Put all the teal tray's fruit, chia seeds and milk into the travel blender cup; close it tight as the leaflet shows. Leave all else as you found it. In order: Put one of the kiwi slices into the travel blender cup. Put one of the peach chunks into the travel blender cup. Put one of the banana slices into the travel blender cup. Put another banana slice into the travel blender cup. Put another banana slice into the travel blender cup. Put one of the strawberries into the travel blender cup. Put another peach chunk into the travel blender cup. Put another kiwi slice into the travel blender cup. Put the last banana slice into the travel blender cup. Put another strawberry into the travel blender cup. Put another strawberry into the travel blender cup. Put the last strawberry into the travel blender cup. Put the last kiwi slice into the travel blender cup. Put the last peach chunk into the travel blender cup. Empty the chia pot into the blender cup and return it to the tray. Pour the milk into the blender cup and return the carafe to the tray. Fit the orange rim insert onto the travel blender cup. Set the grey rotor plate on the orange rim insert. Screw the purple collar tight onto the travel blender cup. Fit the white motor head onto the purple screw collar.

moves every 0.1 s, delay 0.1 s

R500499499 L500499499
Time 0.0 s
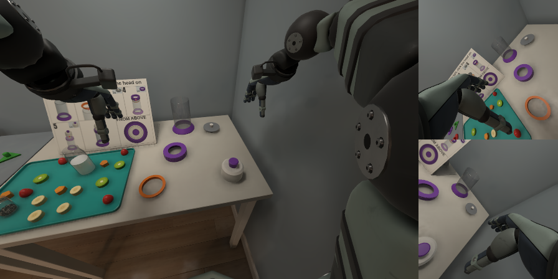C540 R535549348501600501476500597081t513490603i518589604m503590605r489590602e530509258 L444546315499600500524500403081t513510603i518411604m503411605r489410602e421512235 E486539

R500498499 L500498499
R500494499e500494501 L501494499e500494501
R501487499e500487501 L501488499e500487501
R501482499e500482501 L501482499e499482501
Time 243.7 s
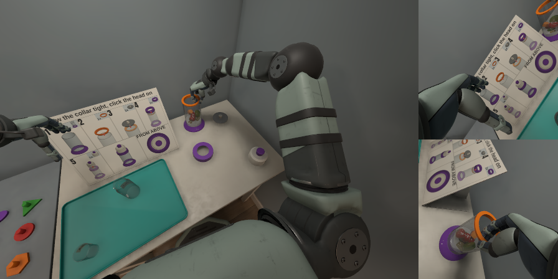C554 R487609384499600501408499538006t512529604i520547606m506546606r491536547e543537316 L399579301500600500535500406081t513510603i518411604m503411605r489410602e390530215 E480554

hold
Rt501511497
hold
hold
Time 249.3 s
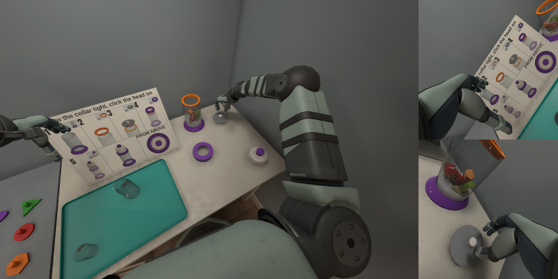C554 R518636397500600500433500574035t513515605i520563606m505563605r491534556e553550322 L399579301500600500535500406081t513510603i518411604m503411605r489410602e389530214 E480554

R500499499
hold
hold
hold
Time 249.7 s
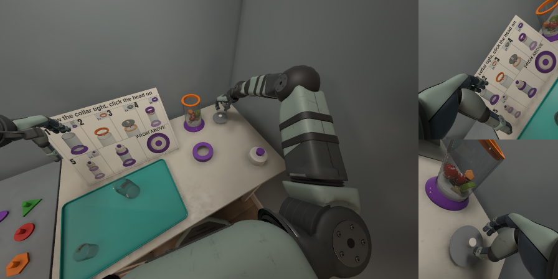C554 R517636397500600500433500574035t513515605i520563606m505563605r491534556e553550322 L399579301500600500535500406081t513510603i518411604m503411605r489410602e389530214 E480554

hold
hold
hold
hold
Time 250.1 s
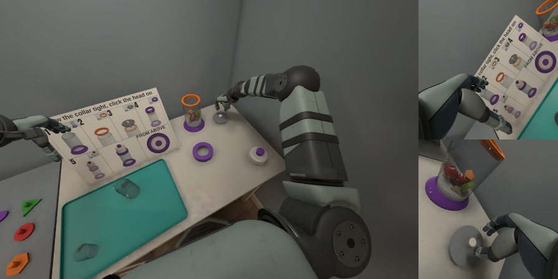C554 R517636397500600500433500574035t513515605i520563606m505563605r491534556e553550322 L399579301500600500535500406081t513510603i518411604m503411605r489410602e389530214 E480554

hold
hold
hold
hold
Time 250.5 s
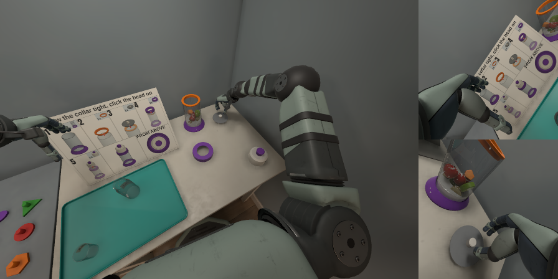C554 R517636397500600500433500574035t513515605i520563606m505563605r491534556e553550322 L399579301500600500535500406081t513510603i518411604m503411605r489410602e389530214 E480554

hold
hold
hold
hold
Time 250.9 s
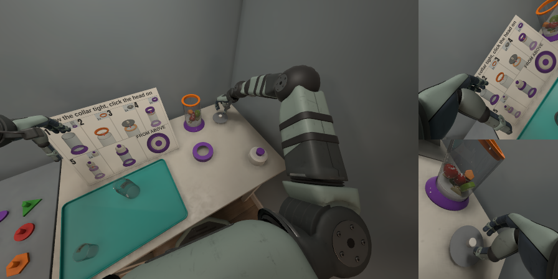C554 R517636397500600500433500574035t513515605i520563606m505563605r491534556e553550322 L399579301500600500535500406081t513510603i518411604m503411605r489410602e389530214 E480554

hold
hold
hold
hold
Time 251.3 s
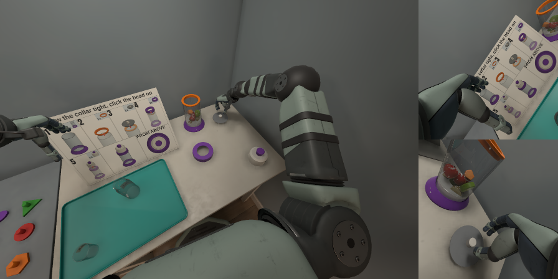C554 R517636397500600500433500574035t513515605i520563606m505563605r491534556e553550322 L399579301500600500535500406081t513510603i518411604m503411605r489410602e389530214 E480554

hold
hold
hold
hold
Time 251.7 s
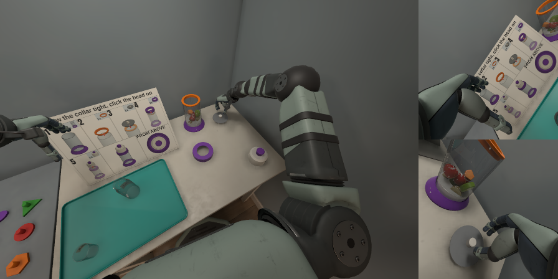C554 R517636397500600500433500574035t513515605i520563606m505563605r491534556e553550322 L399579301500600500535500406081t513510603i518411604m503411605r489410602e389530214 E480554

hold
hold
hold
hold
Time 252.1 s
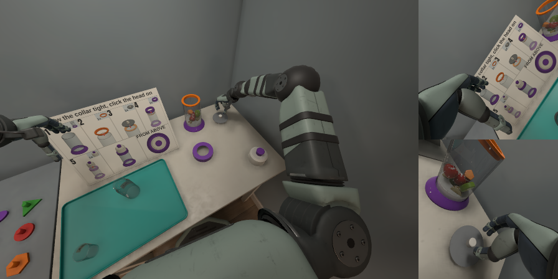C554 R517636397500600500433500574035t513515605i520563606m505563605r491534556e553550322 L399579301500600500535500406081t513510603i518411604m503411605r489410602e389530214 E480554

hold
hold
hold
hold
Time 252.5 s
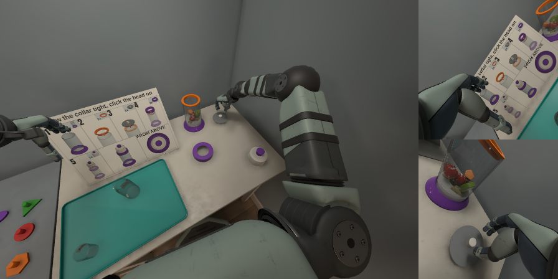C554 R517636397500600500433500574035t513515605i520563606m505563605r491534556e553550322 L399579301500600500535500406081t513510603i518411604m503411605r489410602e389530214 E480554

hold
hold
hold
hold
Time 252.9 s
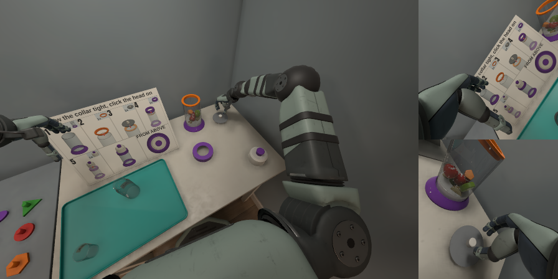C554 R517636397500600500433500574035t513515605i520563606m505563605r491534556e553550322 L399579301500600500535500406081t513510603i518411604m503411605r489410602e389530214 E480554

hold
hold
hold
hold
